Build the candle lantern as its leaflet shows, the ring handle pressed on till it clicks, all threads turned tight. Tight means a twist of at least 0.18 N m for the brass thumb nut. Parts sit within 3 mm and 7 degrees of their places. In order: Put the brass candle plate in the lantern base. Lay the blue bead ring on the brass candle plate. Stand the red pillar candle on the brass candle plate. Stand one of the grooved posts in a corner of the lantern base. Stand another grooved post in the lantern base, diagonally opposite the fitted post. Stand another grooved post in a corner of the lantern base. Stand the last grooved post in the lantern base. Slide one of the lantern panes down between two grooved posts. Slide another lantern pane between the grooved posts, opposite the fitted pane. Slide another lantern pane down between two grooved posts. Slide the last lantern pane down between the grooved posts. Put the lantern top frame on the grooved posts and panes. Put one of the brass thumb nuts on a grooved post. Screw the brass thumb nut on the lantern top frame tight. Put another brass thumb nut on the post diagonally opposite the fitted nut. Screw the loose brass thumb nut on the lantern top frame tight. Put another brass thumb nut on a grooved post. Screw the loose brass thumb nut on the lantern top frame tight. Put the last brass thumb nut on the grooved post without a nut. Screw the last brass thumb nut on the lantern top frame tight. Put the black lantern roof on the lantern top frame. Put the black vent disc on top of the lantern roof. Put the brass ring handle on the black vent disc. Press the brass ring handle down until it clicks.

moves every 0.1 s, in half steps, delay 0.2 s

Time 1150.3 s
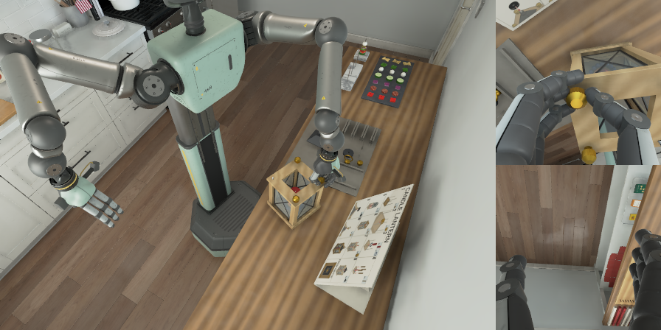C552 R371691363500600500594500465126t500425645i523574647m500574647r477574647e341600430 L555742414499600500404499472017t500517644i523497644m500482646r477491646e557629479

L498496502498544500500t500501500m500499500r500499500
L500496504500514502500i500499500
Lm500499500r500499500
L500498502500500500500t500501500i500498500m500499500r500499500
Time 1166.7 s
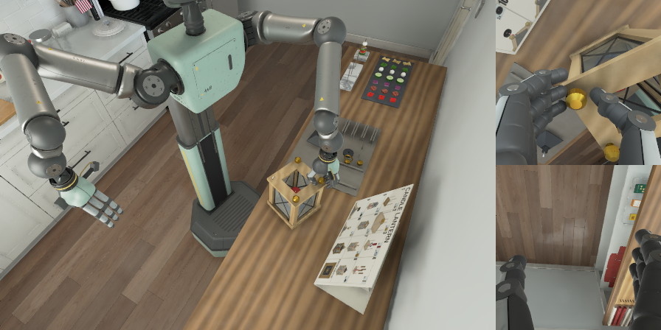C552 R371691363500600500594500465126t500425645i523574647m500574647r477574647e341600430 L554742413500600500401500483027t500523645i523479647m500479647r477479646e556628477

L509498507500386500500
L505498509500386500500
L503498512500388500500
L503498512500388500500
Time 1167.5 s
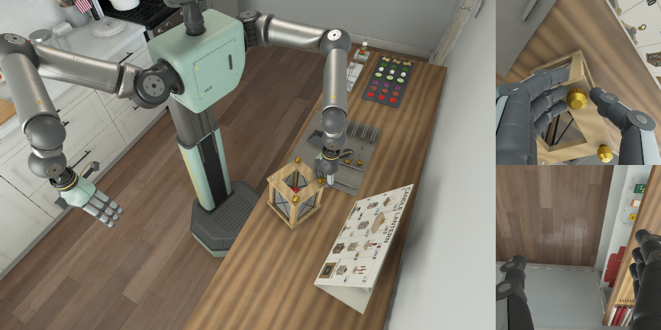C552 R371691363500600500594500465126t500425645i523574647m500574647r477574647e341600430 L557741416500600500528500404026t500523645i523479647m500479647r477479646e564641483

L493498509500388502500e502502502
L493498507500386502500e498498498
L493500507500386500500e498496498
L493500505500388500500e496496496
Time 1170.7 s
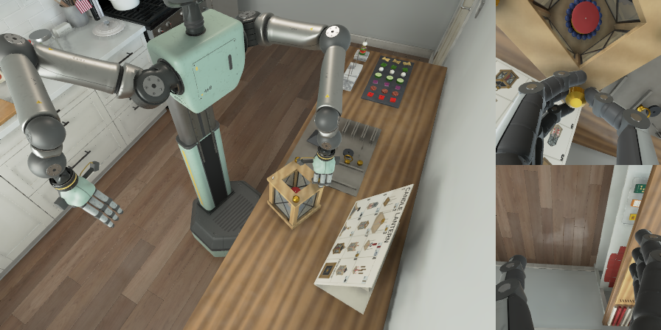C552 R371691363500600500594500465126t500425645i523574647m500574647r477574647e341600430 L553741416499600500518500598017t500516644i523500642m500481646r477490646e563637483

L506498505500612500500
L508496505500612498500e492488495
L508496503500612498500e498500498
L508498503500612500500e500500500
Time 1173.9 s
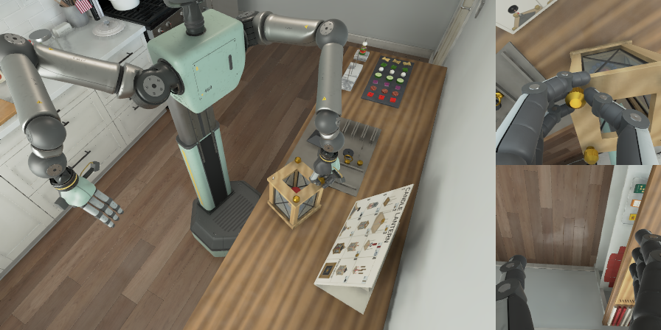C552 R371691363500600500594500465126t500425645i523574647m500574647r477574647e341600430 L555742414500600500404500472016t500515644i523504641m500482646r477490646e558629478

L502498504
hold
L502498504500504500500
L500498504500520500500
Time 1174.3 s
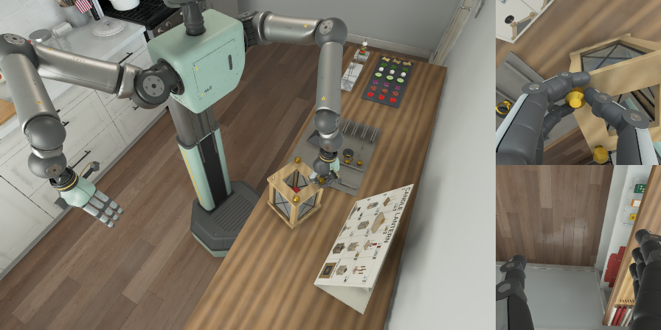C552 R371691363500600500594500465126t500425645i523574647m500574647r477574647e341600430 L555742414500600500403500477016t500515644i523504641m500481646r477491646e558629479

L500498504500538500500
L498498504500548500500
L498498504500548500500t500482492m500516494r500509496
L500496504500532500500
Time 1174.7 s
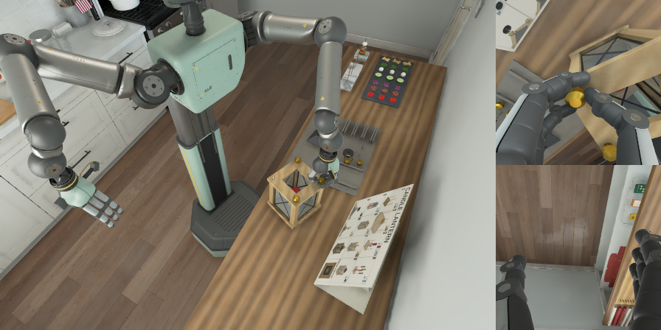C552 R371691363500600500594500465126t500425645i523574647m500574647r477574647e341600430 L554742414500600500400500495016t500515644i523504641m500481646r477493645e557628478

hold
hold
Lr500507498
L500496502500504500500
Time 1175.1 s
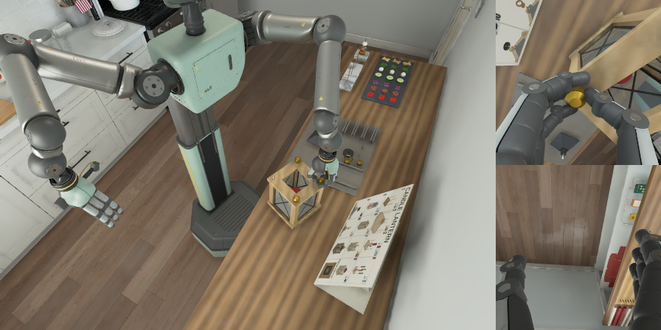C552 R371691363500600500594500465126t500425645i523574647m500574647r477574647e341600430 L554742414500600500401500513016t500515644i523504641m500481646r477494645e556626478

L500496504500514500500
L500498504498526500500
L500498504500532500500
L500498504500530500500
L500498504500520500500
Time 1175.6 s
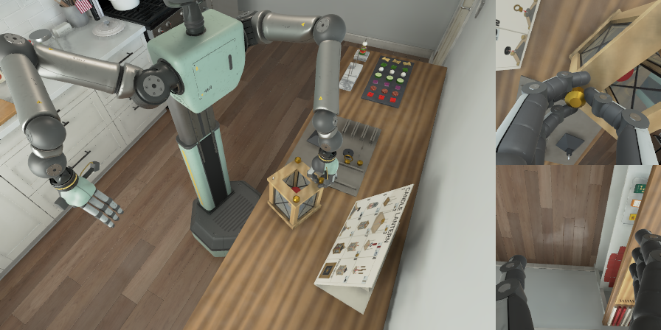C552 R371691363500600500594500465126t500425645i523574647m500574647r477574647e341600430 L554742414500600500402500522016t500515644i523504641m500481646r477494645e555625477

hold
hold
L502498502500494502500
L502498502500486500500t500486494m500513495r500504498
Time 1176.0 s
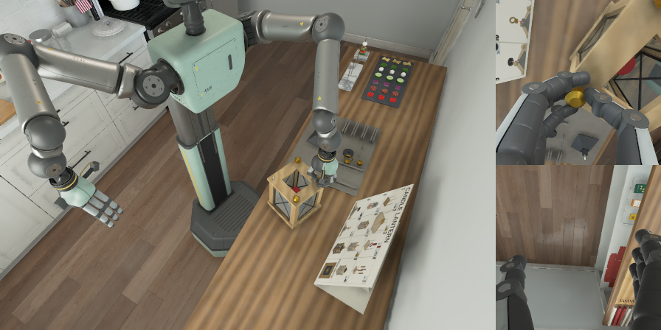C552 R371691363500600500594500465126t500425645i523574647m500574647r477574647e341600430 L554742414500600500406500535016t500515644i523504641m500481646r477494645e554624477

L502498502500482500500t500495498m500504499r500502499
L502498502500484500500t500501500m500499500r500501500
Li500499500r500500499
Li500498500m500499500
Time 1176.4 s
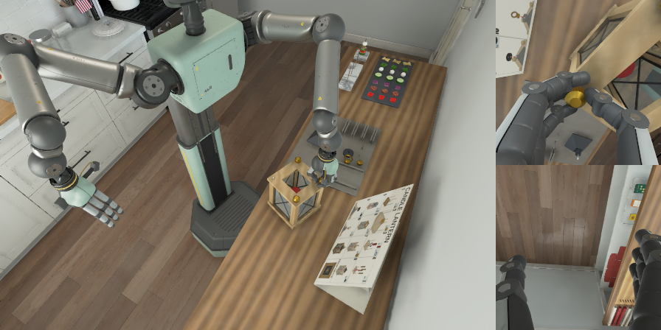C552 R371691363500600500594500465126t500425645i523574647m500574647r477574647e341600430 L554742414500600500403500524017t500516644i523504641m500481647r477493646e555625477

Lt500500499m500499500r500499499
Lt500502499i500496500m500497500r500497500
Lt500507500i500488503m500493500r500489501
Lt500511500i500480504m500492500r500481501
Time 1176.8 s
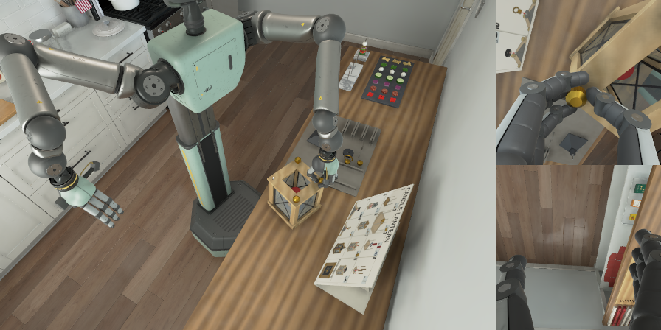C552 R371691363500600500594500465126t500425645i523574647m500574647r477574647e341600430 L554742414500600500403500522021t500518644i523502641m500479647r477493645e555625477

Li500479505m500495500r500479501
L500498504500498500500t500504501i500484503r500488501
Lt500500501m500501500r500498501
L500498504500494500500i500495501m500502500
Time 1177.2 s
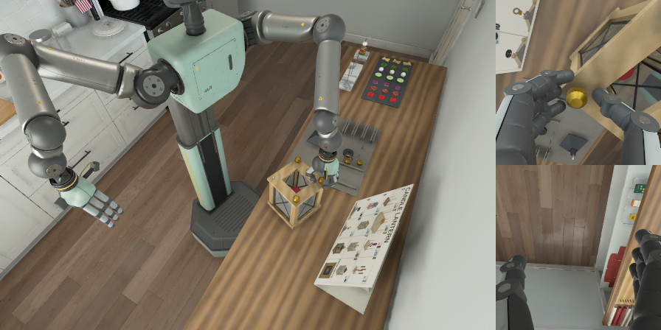C552 R371691363500600500594500465126t500425645i523574647m500574647r477574647e341600430 L554742414500600500403500522037t500527644i523483645m500472647r477475646e555625477

L500498504498480500500m500503500r500503500
L502500502498450500500t500499500m500503500
L504500500500424502500
L508500501500414502500r500501500
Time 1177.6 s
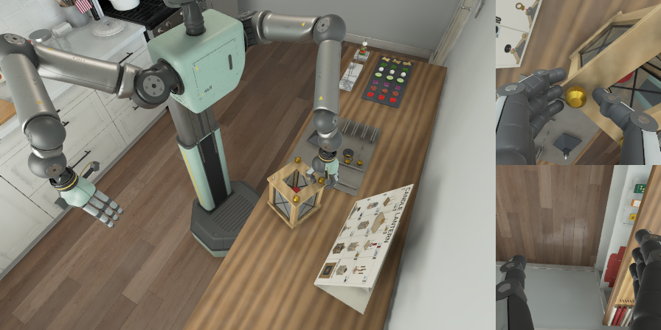C552 R371691363500600500594500465126t500425645i523574647m500574647r477574647e341600430 L554742414500600500400500504034t500526645i523477647m500474647r477475647e556627478

L508498503500414500500t500497500i500503500m500503500r500503500
L508498505500414500500t500494500i500505500m500505500r500505500
L505498507500416500500i500505500m500505500r500505500
L505500509500414500500t500494500i500505500m500505500r500505500
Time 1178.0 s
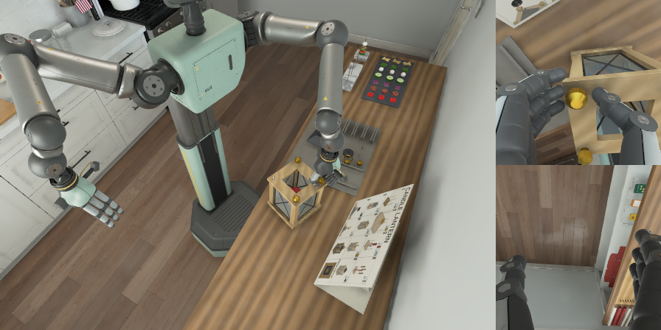C552 R371691363500600500594500465126t500425645i523574647m500574647r477574647e341600430 L556742414500600500414500450031t500525645i523478647m500477647r477477647e559631479

L505498507500426500500t500494500i500505500m500505500r500505500
L501498506500460500500t500494500i500505500m500505500r500505500
L500498504t500499500i500506500m500501500r500505500
Li500506500r500505500
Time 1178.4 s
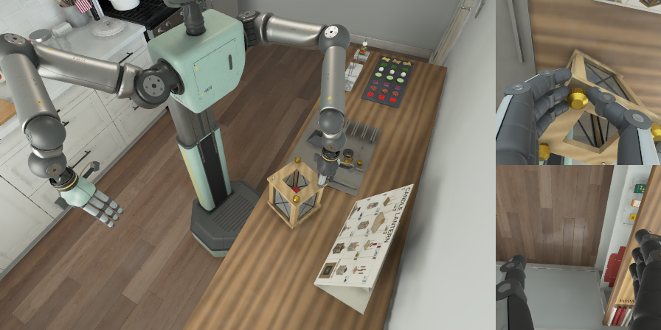C552 R371691363500600500594500465126t500425645i523574647m500574647r477574647e341600430 L557742414500600500454500411020t500519645i523484647m500481647r477483647e562636481

Lt500501499i500506500r500505500
Li500506500r500506500
Li500506500r500500499
L500498502500506500500t500496499i500501499m500503499r500502499
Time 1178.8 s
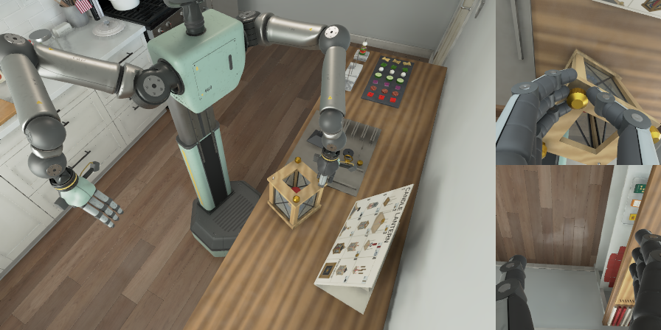C552 R371691363500600500594500465126t500425645i523574647m500574647r477574647e341600430 L557742415500600500455500411020t500519645i523491647m500481647r477487647e562636481

L498498502500514500500t500487495i500504497m500507497r500506497
L498498502498518500500t500479492i500508496m500511496r500511496
L498498502498518500500t500482492i500507497
L498498504500520500500m500511496r500511496
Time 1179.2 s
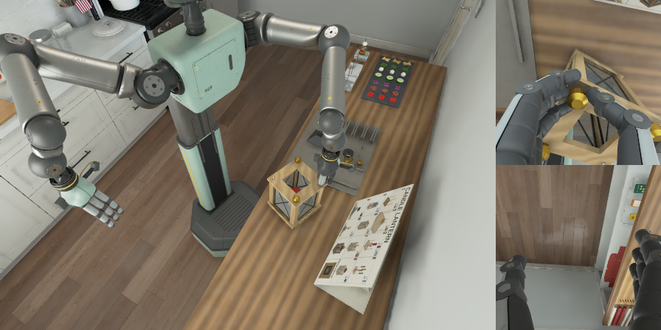C552 R371691363500600500594500465126t500425645i523574647m500574647r477574647e341600430 L557742414500600500449500414017t500517644i523495645m500482647r477488647e561636481

L498498504500522500500t500483492i500503498m500513496r500513495
L498498504500524500500t500481490i500503498m500514495r500514494
L500498504500524500500t500481491
L500498504500516500500r500513495
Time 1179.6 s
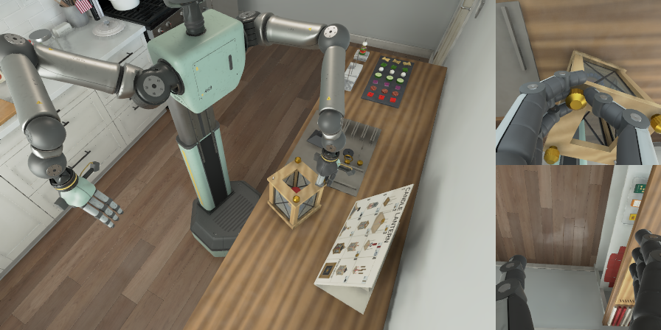C552 R371691363500600500594500465126t500425645i523574647m500574647r477574647e341600430 L556742414500600500435500424015t500515644i523501642m500482646r477489646e561635480

hold
hold
L500498504498520500500
L498498504498542500500
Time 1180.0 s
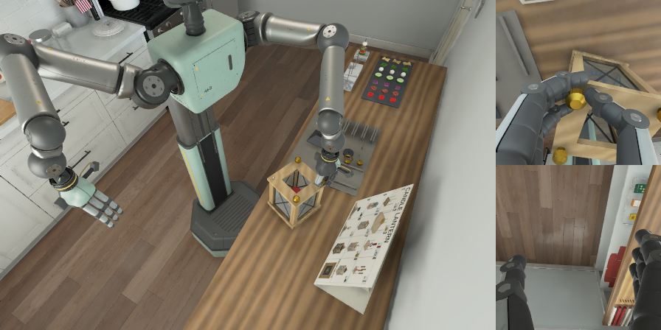C552 R371691363500600500594500465126t500425645i523574647m500574647r477574647e341600430 L556742414500600500430500429015t500515644i523503641m500482646r477489646e560634480

L498498504500550500500
L498498504500546500500
L500496504500530500500m500515495r500508496
hold
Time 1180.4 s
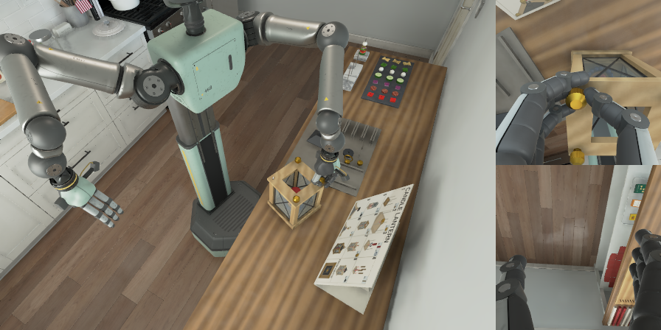C552 R371691363500600500594500465126t500425645i523574647m500574647r477574647e341600430 L555742414500600500413500450015t500515644i523503641m500482646r477492646e559633479

L502496504498504500500
hold
hold
L500496504500520500500
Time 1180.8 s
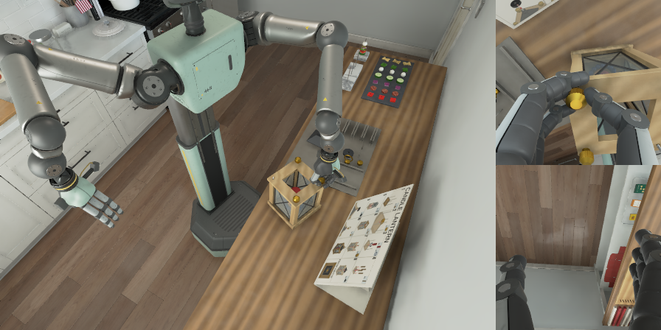C552 R371691363500600500594500465126t500425645i523574647m500574647r477574647e341600430 L555742414500600500409500458015t500515644i523503641m500482647r477492645e559632479

L498496504500536500500
L500496504498530500500
Lm500516494r500506498
hold
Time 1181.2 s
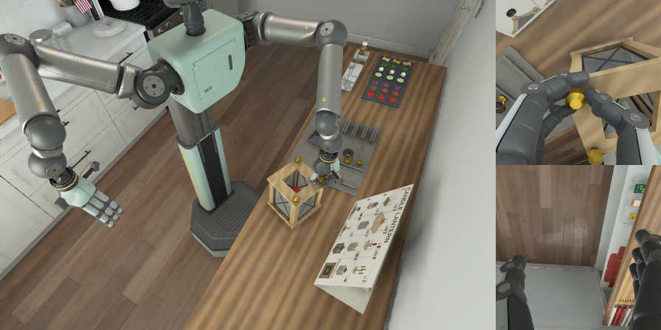C552 R371691363500600500594500465126t500425645i523574647m500574647r477574647e341600430 L555742414500600501404500472016t500515644i523503641m500481647r477493645e558631478

hold
L504496502500494502500
L504496502500486502500t500486493m500513495r500503498
L504496502500482500500t500495498m500505499r500501499
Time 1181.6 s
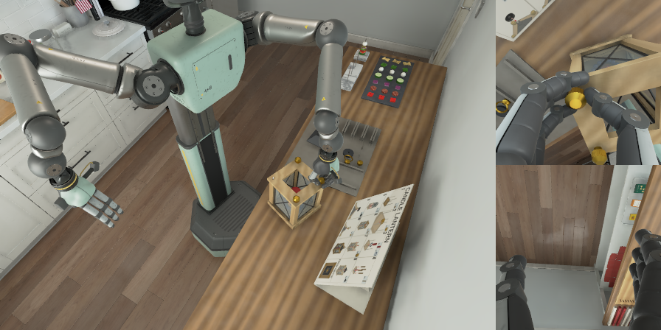C552 R371691363500600500594500465126t500425645i523574647m500574647r477574647e341600430 L555742414500600500403500474016t500515644i523503641m500481647r477493645e558630479

L504496502498482500500t500501500m500499500r500500499
Li500499500r500499500
L502494502r500501500
L500480502500514500500r500499500
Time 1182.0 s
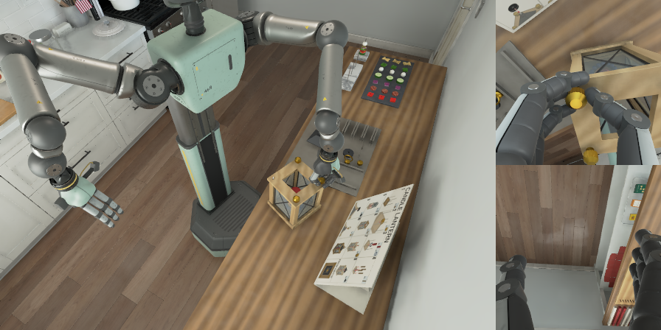C552 R371691363500600500594500465126t500425645i523574647m500574647r477574647e341600430 L555742414500600500407500463019t500517644i523503641m500481647r477492645e559631479

L500460502500528500500t500501499i500497500m500497500r500498500
L505438507500520500500t500505499i500490502m500494500r500492500
L512432515t500508500i500482504m500493500r500487500
L529454531t500506501i500480504m500497500r500488501
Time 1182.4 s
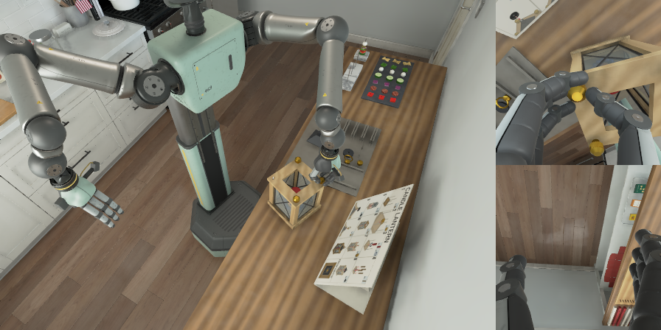C552 R371691363500600500594500465126t500425645i523574647m500574647r477574647e341600430 L555737414500600500403500474021t500518644i523501641m500479647r477490645e558628480

L549484545t500503501i500485503
L564520559i500491502m500502500
L572544564500498500500i500495501m500503499e539528546
L573556566e543544549
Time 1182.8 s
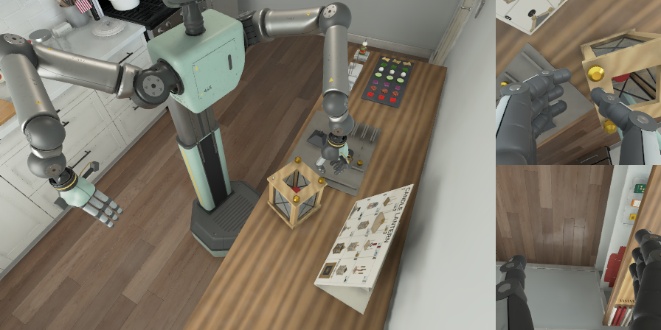C552 R371691363500600500594500465126t500425645i523574647m500574647r477574647e341600430 L563730421500600500403500475032t500524645i523481646m500474647r477478646e561622487

L572558564500498500500m500502500
L570558564
L569558566
L571558568500498500500e527550545
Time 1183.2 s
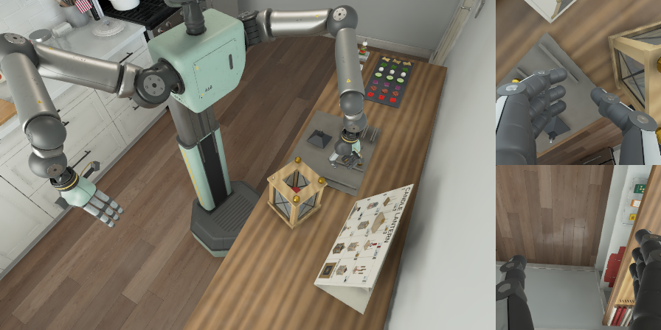C552 R371691363500600500594500465126t500425645i523574647m500574647r477574647e341600430 L579742434499600500404499473030t500524645i523478646m500477646r477478646e570629497

L571558566e524556541
L573560566500498500500e517546532
L572558564498498498500
L571560566
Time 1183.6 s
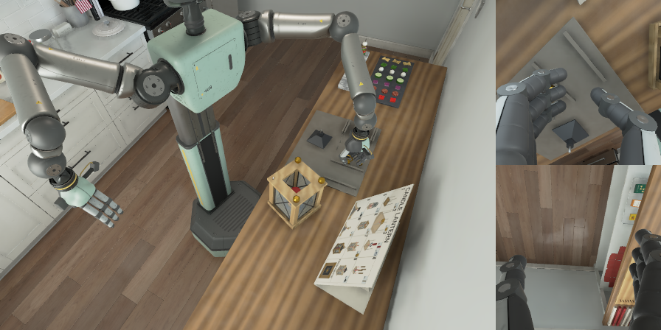C552 R371691363500600500594500465126t500425645i523574647m500574647r477574647e341600430 L594755448499600500404499473029t500524645i523478646m500477647r477478646e575639506

L570558564500498500500
L564552559500498500500
L555544550
L540532536
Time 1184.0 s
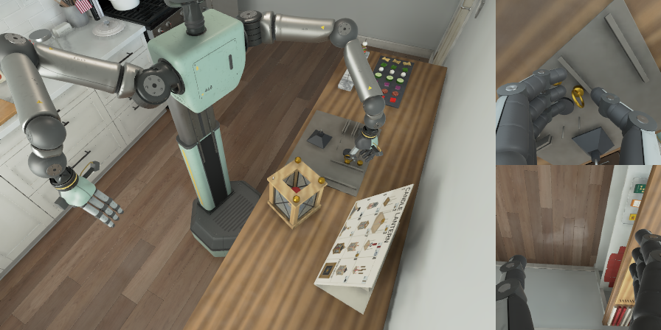C552 R371691363500600500594500465126t500425645i523574647m500574647r477574647e341600430 L609768461499600500404499471029t500524645i523478646m500477647r477478646e577647511

L526520525
L513510513
hold
hold
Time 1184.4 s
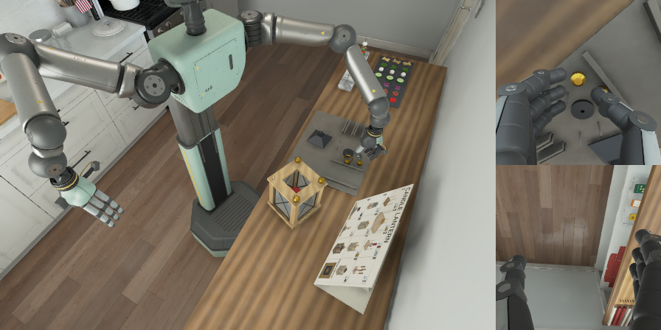C552 R371691363500600500594500465126t500425645i523574647m500574647r477574647e341600430 L617775468499600500404499471029t500524645i523478646m500477647r477478646e578653513

hold
hold
hold
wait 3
L498512504500496500500
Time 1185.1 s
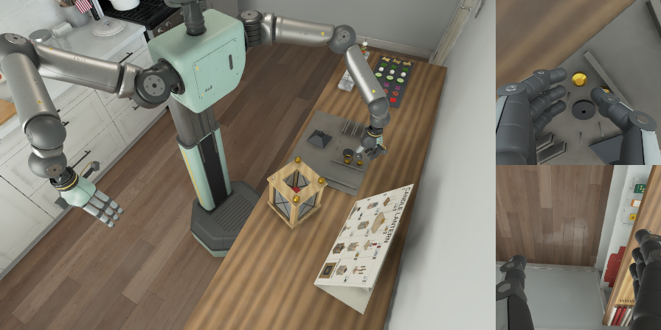C552 R371691363500600500594500465126t500425645i523574647m500574647r477574647e341600430 L617775468500600500404500471029t500524645i523478646m500477647r477478646e578654513

L495526506500494500500
L495536508
L499536506498498498500
L500534504
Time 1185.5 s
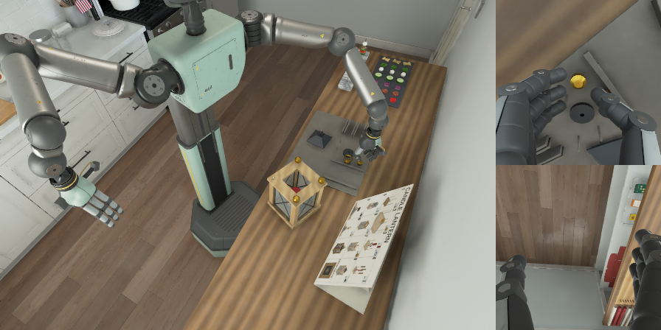C552 R371691363500600500594500465126t500425645i523574647m500574647r477574647e341600430 L617779469500600500405500468029t500524645i523478646m500477647r477478646e577657512

L500526502
hold
L498502502
hold
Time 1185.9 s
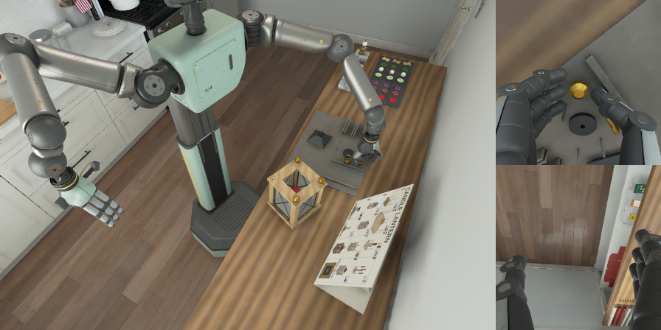C552 R371691363500600500594500465126t500425645i523574647m500574647r477574647e341600430 L617785469500600500405500468029t500524645i523478646m500477647r477478646e576661511

hold
L502508504
L502518504
L500522504
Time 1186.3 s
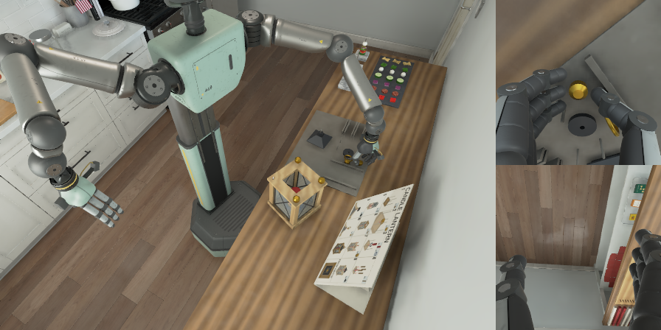C552 R371691363500600500594500465126t500425645i523574647m500574647r477574647e341600430 L617785469500600500405500468029t500524645i523478646m500477647r477478646e576662510

L500516502
L500508504
hold
L500498502
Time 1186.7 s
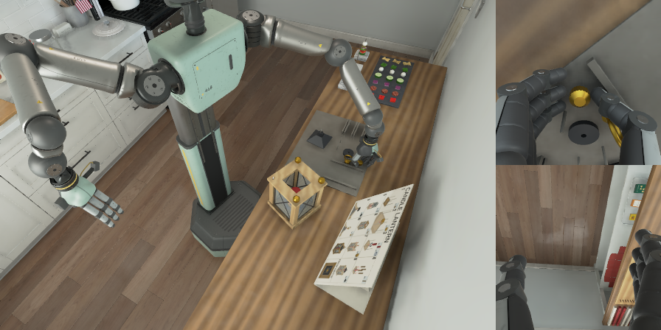C552 R371691363500600500594500465126t500425645i523574647m500574647r477574647e341600430 L617790469500600500405500468029t500524645i523478646m500477647r477478646e575665509

Lt500497500i500503500m500504500r500503500
Lt500495500i500505500m500505500r500504500
Lm500506500r500504500
Lt500495500i500505500m500506500r500504500
Lt500495500i500505500m500506500r500504500
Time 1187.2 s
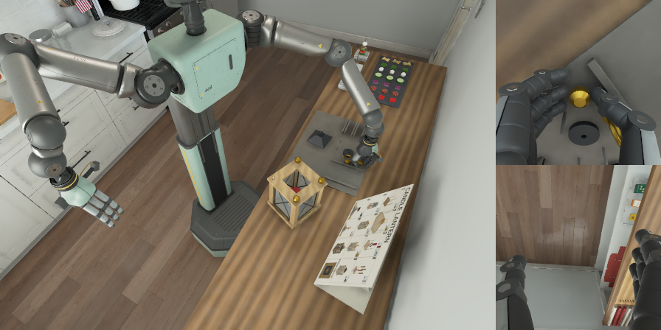C552 R371691363500600500594500465126t500425645i523574647m500574647r477574647e341600430 L617790469500600500405500468025t500523645i523480646m500480647r477480646e575666509

Lt500501500m500501499r500504500
Lt500501500i500505500m500500499r500504500
Li500505500r500504500
Li500505500r500504500
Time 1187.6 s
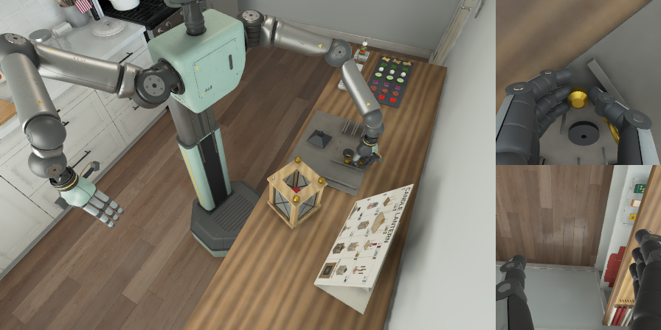C552 R371691363500600500594500465126t500425645i523574647m500574647r477574647e341600430 L617790469500600500405500468020t500520645i523486646m500483647r477485646e575666509

Li500505500r500505500
Li500505500r500505500
Li500505500r500505500
Li500504500r500505500
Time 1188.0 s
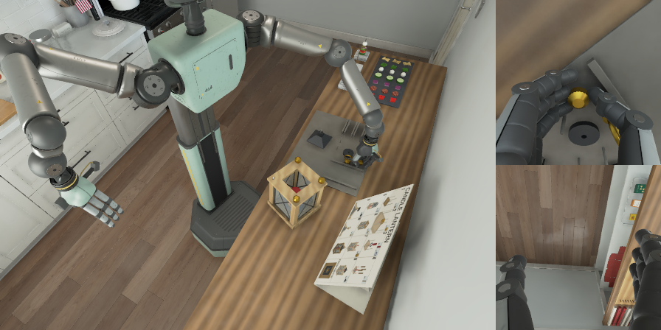C552 R371691363500600500594500465126t500425645i523574647m500574647r477574647e341600430 L617790469500600500405500468021t500521645i523491647m500482647r477488647e575666509

Lt500499500i500501500r500503500
Lt500495499m500502500r500502499
Lt500493498i500501499m500503499r500502498
hold
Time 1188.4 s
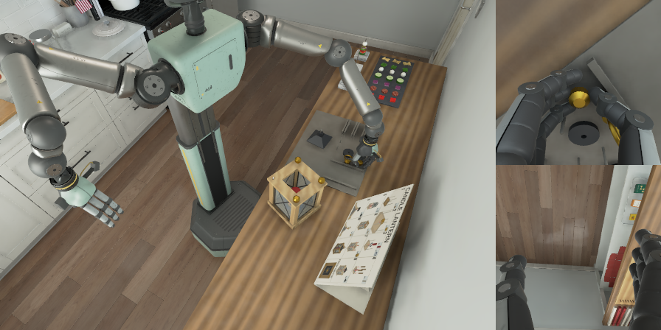C552 R371691363500600500594500465126t500425645i523574647m500574647r477574647e341600430 L617790469500600500405500468021t500521645i523495647m500483646r477492647e575666509

Lt500493498i500503499m500504499r500504498
Lt500493498r500505498
hold
Lm500505499
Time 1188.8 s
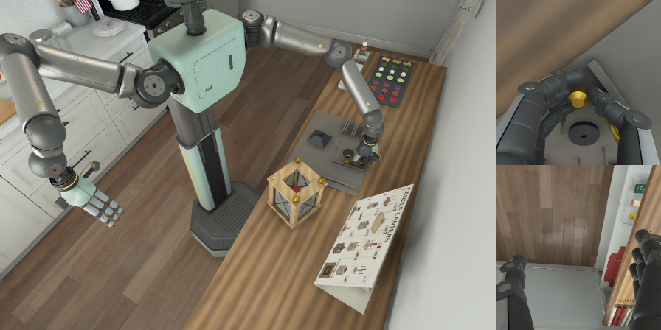C552 R371691363500600500594500465126t500425645i523574647m500574647r477574647e341600430 L617790469500600500405500468018t500519645i523496646m500483646r477491647e575666509

L500490504
L500472504
L500452502
L498438504
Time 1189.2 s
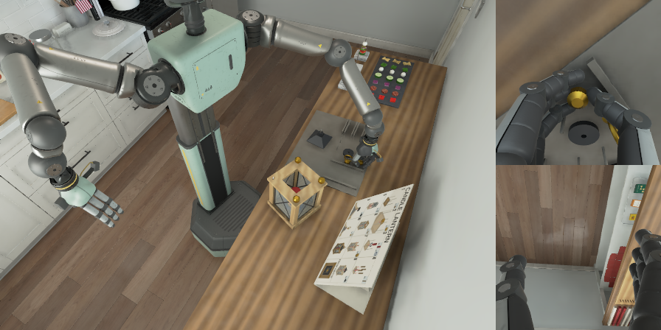C552 R371691363500600500594500465126t500425645i523574647m500574647r477574647e341600430 L617788469500600500405500468018t500518645i523498645m500483647r477491647e576663510

L498430502500498500500
L498426504m500506498
L494422499500492502500t500493497i500501499r500506498
L488422497500484502500t500492497m500507498
